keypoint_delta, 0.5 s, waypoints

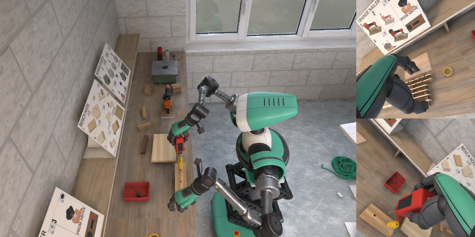R -22 1053 940, -2 100 5, -99 -1 -17, 36, tips 10 22 124, 22 71 125, 5 75 126, -13 67 122, -28 68 109. L -8 1089 611, 0 100 1, 97 0 23, 70, tips 15 -4 124, 24 -89 125, 7 -89 125, -10 -40 66, -21 -39 60. Base. Camera 2256, -2 69 73, 100 3 0

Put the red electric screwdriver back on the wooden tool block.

R500502502485499497515499502t503539484i498476492m500484496r501496499l500500500 L500499502504501501496501498t500500500i500501499m500500500r500500500l500500500
